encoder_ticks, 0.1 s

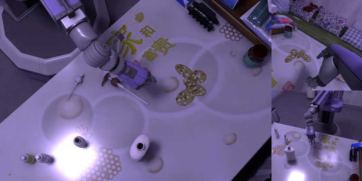R joints 9 82 16 39 -49 -33, 654 21 176, 7 32 -94, 97 19 14, 40, tips 15 7 122, 15 88 122, 6 37 87, -9 31 78, -18 32 70. Torso joints 366. Camera 876 -251 1249, -19 19 -96, 70 71 0
2154,2980,16,2493,1494,1669,40,15,7,122,15,88,122,6,37,87,-9,31,78,-18,32,70,366

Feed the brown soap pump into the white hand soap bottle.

2197,2949,16,2573,1422,1384,40,15,7,122,15,88,122,6,37,87,-9,31,78,-17,32,70,366
